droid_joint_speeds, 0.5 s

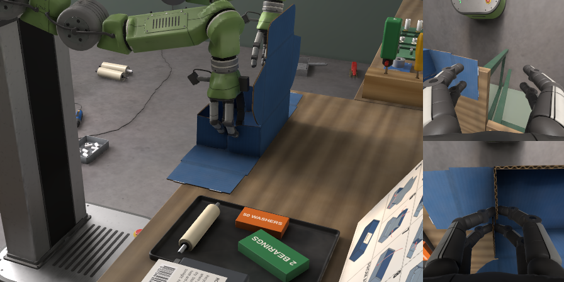R joints -13 -11 68 44 39 -117 -37, 523 -99 806, 9 0 -100, 0 100 0, 0, tips 18 -1 141, 18 13 143, -18 6 143, -18 -7 143. L joints 32 -4 59 44 68 -139 -63, 464 366 807, 0 -30 -95, -4 95 -30, 105, tips 19 60 147, 18 -61 147, -18 -61 147, -18 61 146. Torso joints 680. Base. Camera 933 -1233 1409, -33 82 -46, 93 38 1

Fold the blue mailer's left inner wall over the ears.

[0.00, 0.00, 0.00, 0.00, 0.00, 0.00, 0.00, 1.00, 0.000, 0.000, 0.000, 0.000, 0.000, 0.000, 0.000, 0.000, 0.000, 0.000, 0.000, 0.000, 0.20, 0.36, -0.69, -0.24, -0.14, 0.48, -0.48, 0.17, 0.000, 0.000, 0.000, 0.000, 0.000, 0.000, 0.000, 0.000, 0.000, 0.000, 0.000, 0.000, 0.000, 0.000, 0.000, 0.000]
